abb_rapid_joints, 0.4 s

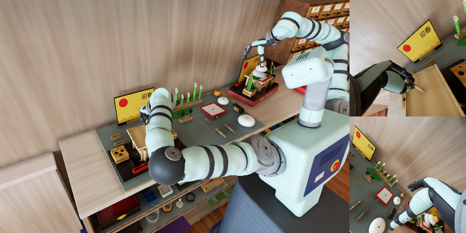R joints 149 66 -81 108 -113 113 -142, 430 -87 1209, 0 0 -100, 100 0 0, 81, tips 13 -10 103, 18 89 104, 3 90 105. L joints 132 110 -113 121 -127 74 -141, 499 406 995, 5 -1 -100, -95 -30 -4, 0, tips 13 -35 104, 20 -46 106, 5 -44 104. Torso joints 162. Base. Camera -137 696 1584, 65 -44 -62, -53 -85 5
T_ROB_R: MoveAbsJ [148.5,65.6,-80.8,108.0,-113.0,113.1,-142.2], vmax, fine, tool0;
T_ROB_R: g_MoveTo 80.6;
T_ROB_R: Set_thumb [12.6,-10.4,103.3];
T_ROB_R: Set_index [17.8,89.0,104.3];
T_ROB_R: Set_middle [3.4,89.6,105.3];
T_ROB_L: MoveAbsJ [131.9,110.2,-112.9,121.1,-127.2,73.8,-140.6], vmax, fine, tool0;
T_ROB_L: g_MoveTo 0.0;
T_ROB_L: Set_thumb [12.7,-34.8,104.1];
T_ROB_L: Set_index [20.4,-46.3,105.5];
T_ROB_L: Set_middle [5.2,-43.8,104.3];
Set_torso [162.1];
Set_base [0.0,0.0,0.0];

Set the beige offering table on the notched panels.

T_ROB_R: MoveAbsJ [148.6,65.6,-80.8,108.1,-113.0,113.2,-142.2], vmax, fine, tool0;
T_ROB_L: MoveAbsJ [130.4,110.3,-113.5,121.4,-127.3,71.4,-139.8], vmax, fine, tool0;
T_ROB_L: g_MoveTo 0.6;
T_ROB_L: Set_thumb [13.8,-40.9,102.1];
T_ROB_L: Set_index [19.1,-41.5,103.8];
T_ROB_L: Set_middle [5.2,-42.4,103.7];
Set_base [0.1,0.0,0.0];
